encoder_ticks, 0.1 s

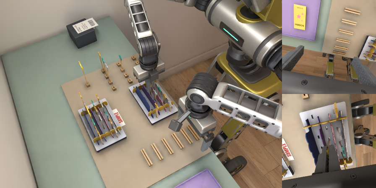R joints 109 31 -112 112 -78 73 -14, 384 -93 106, -1 0 -100, -100 0 1, 3. L joints 118 50 -102 109 -70 93 -124, 404 207 221, 0 0 -100, -2 -100 0, 110. Torso joints 379. Base. Camera 684 481 920, -24 -55 -80, -88 47 -6
3294,2397,773,3323,1162,2880,1894,3,3390,2621,888,3288,1248,3111,642,110,379,0,0,2048

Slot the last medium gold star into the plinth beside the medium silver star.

3295,2399,771,3333,1153,2876,1904,0,3390,2621,888,3288,1248,3111,642,110,379,0,0,2048
